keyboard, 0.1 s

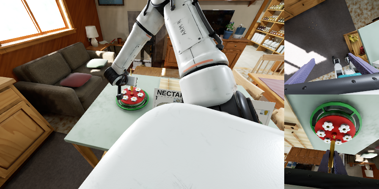R -68 386 571, 17 64 75, -97 0 23, 17. L -431 117 -56, 0 100 0, 47 0 88, 128. Base. Head -62 40. Camera 526, 0 64 77, 100 0 0

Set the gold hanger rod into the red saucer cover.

R> x17
